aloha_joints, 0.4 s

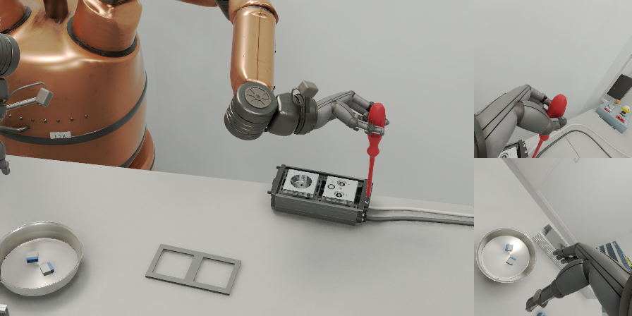R joints -34 57 -4 73 -55 39 66, 595 113 142, 0 0 -100, 100 0 0, 81, tips 13 -10 103, 18 89 104, 3 90 105, -11 90 102. L joints 60 57 56 64 43 -103 7, 425 712 219, 24 92 -30, 97 -25 0, 6, tips 14 -25 104, 13 -52 105, 6 -37 61, -9 -34 54. Torso joints 19. Camera 1452 640 987, -76 -12 -64, -16 99 0
[1.052, 0.988, 0.975, 1.126, 0.751, -1.797, 0.130, 0.08, 0.014, -0.025, 0.104, 0.013, -0.052, 0.105, 0.006, -0.037, 0.061, -0.009, -0.034, 0.054, -0.592, 0.990, -0.062, 1.275, -0.952, 0.679, 1.157, 1.00, 0.013, -0.010, 0.103, 0.018, 0.089, 0.104, 0.003, 0.090, 0.105, -0.011, 0.090, 0.102, 0.019]

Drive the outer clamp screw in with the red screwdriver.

[1.101, 0.973, 0.977, 1.211, 0.738, -1.745, 0.159, 0.00, 0.018, -0.065, 0.081, 0.021, -0.016, 0.082, 0.006, -0.038, 0.053, -0.009, -0.034, 0.051, -0.593, 0.994, -0.061, 1.269, -0.951, 0.682, 1.156, 1.00, 0.013, -0.010, 0.103, 0.018, 0.089, 0.104, 0.003, 0.090, 0.105, -0.011, 0.090, 0.102, 0.019]
